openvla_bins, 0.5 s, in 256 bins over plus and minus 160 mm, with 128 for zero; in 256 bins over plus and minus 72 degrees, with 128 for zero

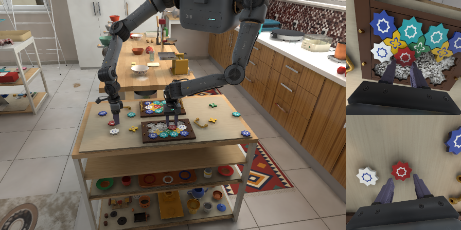R -338 29 1394, -2 86 52, -33 -49 80, 52. L -7 50 1355, -2 86 52, -99 7 -15, 39. Base. Camera 785, 2 -86 -51

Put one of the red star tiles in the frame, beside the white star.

128 132 130 128 128 128 93 128 132 130 128 128 128 147 128 128 128
